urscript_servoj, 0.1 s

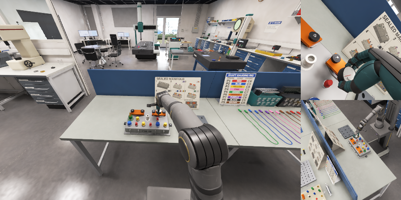R joints -29 19 -15 91 -8 35 20, 568 133 151, 0 0 -100, 100 1 0, 32, tips 13 15 104, 21 58 105, 5 61 105. Torso joints 511. Base. Camera 27 164 639, 81 4 -59, 5 -100 0
servoj([-0.5052, 0.3336, -0.2665, 1.5812, -0.1315, 0.6186, 0.3510])
rq_move(155)
set_thumb([0.013, 0.015, 0.104])
set_index([0.021, 0.058, 0.105])
set_middle([0.005, 0.061, 0.105])
set_torso([0.511])
set_base([0.000, 0.000, 0.0000])

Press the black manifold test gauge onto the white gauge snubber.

servoj([-0.6510, 0.4093, -0.2754, 1.4664, -0.2183, 0.6945, 0.5459])
rq_move(202)
set_thumb([0.015, 0.041, 0.097])
set_index([0.019, 0.046, 0.102])
set_middle([0.005, 0.049, 0.101])
set_base([0.000, 0.000, 0.0001])
